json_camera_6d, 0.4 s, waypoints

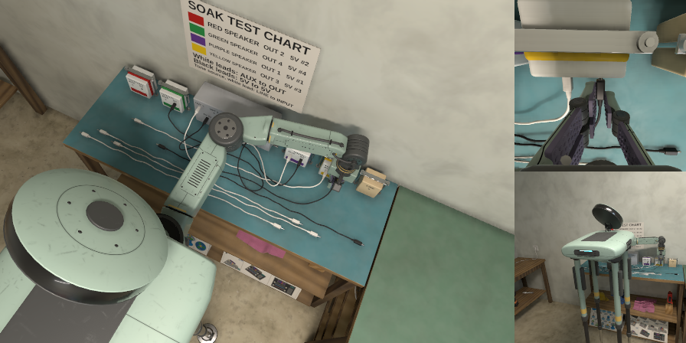R 261 36 1289, -5 39 92, 91 40 -12, 10. Base. Camera 1225, 7 -43 -90
{"arm": {"position": [0.261, 0.036, 1.289], "rotation": [0.414, -0.831, 0.372, 0.909, 0.400, -0.119], "gripper": 0.010}, "base": [0.000, 0.000, 0.000]}

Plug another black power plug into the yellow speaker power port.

{"arm": {"position": [0.266, 0.027, 1.293], "rotation": [0.414, -0.831, 0.372, 0.909, 0.399, -0.119], "gripper": 0.000}, "base": [0.000, 0.000, 0.000]}
